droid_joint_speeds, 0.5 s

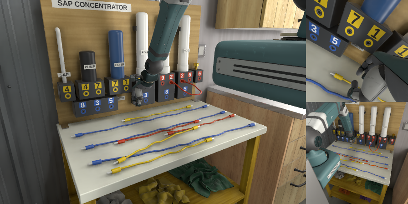R joints -6 69 85 -10 17, 689 89 78, -1 18 -98, 99 -13 -4, 8, tips 18 30 107, 18 64 107, 6 43 74. Torso joints 877. Camera -136 478 404, 82 -48 -32, -51 -86 1

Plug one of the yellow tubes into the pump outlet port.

[-0.04, 0.16, -0.15, -0.05, -0.22, 0.91, 0.000, 0.000, 0.000, 0.000, 0.000, 0.000, 0.000, 0.000, 0.000, 0.000]
